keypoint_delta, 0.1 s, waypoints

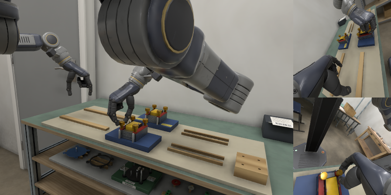R -78 238 633, 0 100 0, -91 0 -42, 13, tips 10 31 123, 19 62 126, 7 56 125, -10 43 56, -22 42 51. L -283 185 822, 0 100 0, -98 0 -21, 46, tips 15 -5 125, 15 -88 126, 7 -43 74, -10 -40 66, -22 -39 60. Base. Camera 329, 1 23 97, 100 -4 0

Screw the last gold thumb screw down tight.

R502497498509501504491501495t503495500i500506500m501509500r500500501l501499501 L500500500504500501495500500t500500500i500500500m500500499r500500499l500500500 B500500500
